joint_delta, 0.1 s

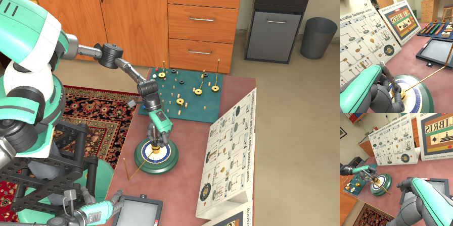R joints 107 134 -107 127 -45 59 -172, 295 -336 924, -8 88 -48, 96 -5 -27, 96, tips 15 -12 123, 21 106 124, 4 106 125, -13 107 122, -28 104 102. L joints 64 25 -64 101 62 -61 27, 470 -98 834, -25 -26 -93, -71 70 -1, 8, tips 18 -30 106, 18 -62 108, 6 -43 68, -10 -41 60, -21 -40 55. Torso joints 189. Base. Camera 493 -870 1869, 3 67 -74, 100 -7 -2

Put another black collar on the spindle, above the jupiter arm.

Rt500500500i500500500r500500500 L500500500500500500500503t500503500i500499500m500500500r500500499l500500500 B500500500
